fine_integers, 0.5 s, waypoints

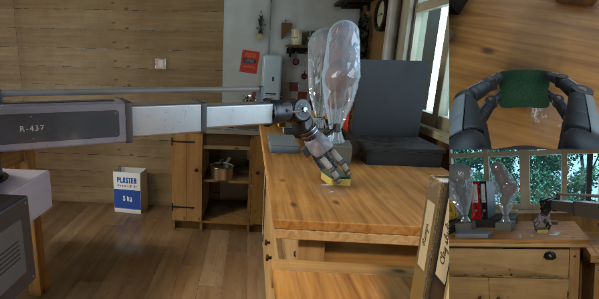R 523 -864 34, 14 -59 -80, -97 -24 0, 68, tips 18 -42 147, 18 42 146, -18 42 146, -18 -42 146. Camera -643 -578 376, 97 6 -23, 7 -100 2
52346,-86365,3447,20875,-16370,7025,6824,1814,-4237,14675,1842,4187,14648,-1842,4233,14630,-1842,-4207,14636

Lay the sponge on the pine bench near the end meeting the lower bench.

48919,-84664,2765,21167,-16587,6595,6821,1809,-4234,14680,1842,4223,14649,-1842,3542,14569,-1842,-3509,14623
